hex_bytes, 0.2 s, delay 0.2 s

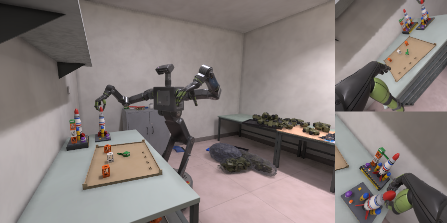R -621 192 1406, -1 100 -2, -74 -2 -67, 22, tips 14 27 124, 24 64 126, 6 64 125, -10 43 56, -22 42 51. L 116 95 913, -1 100 0, 99 1 16, 96, tips 15 12 123, 21 -106 124, 4 -106 125, -13 -107 122, -28 -104 102. Base. Camera 459, 0 15 99, 100 0 0

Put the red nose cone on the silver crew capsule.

8097FA840800800800ECB800800800800800800800800800800800800800800800800800800800800800000800800800800800800800800800800800800800800800800800800
